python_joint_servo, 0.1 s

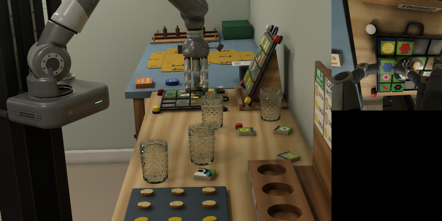R joints -58 32 15 98 -31 64 119, 271 510 43, 5 -7 -100, 54 -84 8, 35, tips 0 -32 158, 30 123 158, 0 27 161, -30 122 159. Torso joints 687. Base. Camera 1367 -1140 563, -58 76 -30, 81 59 -6
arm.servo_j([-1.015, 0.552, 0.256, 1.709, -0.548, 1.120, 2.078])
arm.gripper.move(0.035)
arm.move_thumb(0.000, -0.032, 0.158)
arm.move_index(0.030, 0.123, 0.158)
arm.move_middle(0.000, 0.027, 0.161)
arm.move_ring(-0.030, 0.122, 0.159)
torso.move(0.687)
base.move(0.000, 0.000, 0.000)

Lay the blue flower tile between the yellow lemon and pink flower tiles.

arm.servo_j([-1.018, 0.561, 0.253, 1.709, -0.551, 1.113, 2.084])
arm.gripper.move(0.021)
arm.move_thumb(0.000, -0.020, 0.153)
arm.move_middle(0.000, 0.008, 0.152)
base.move(0.000, 0.000, -0.001)
